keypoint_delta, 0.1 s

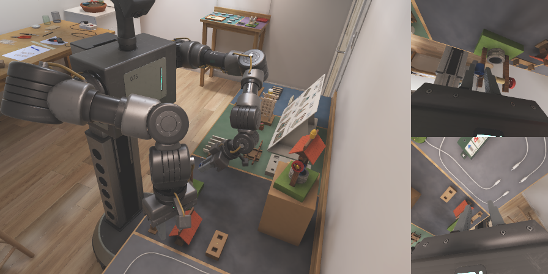R -47 573 397, 0 100 0, -80 0 -60, 37. L 35 706 762, -64 75 17, -25 0 -97, 22. Base. Camera 823, 4 60 80, 100 -6 0

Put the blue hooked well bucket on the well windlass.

R500500500 L474515453503501521508501509 B500500500
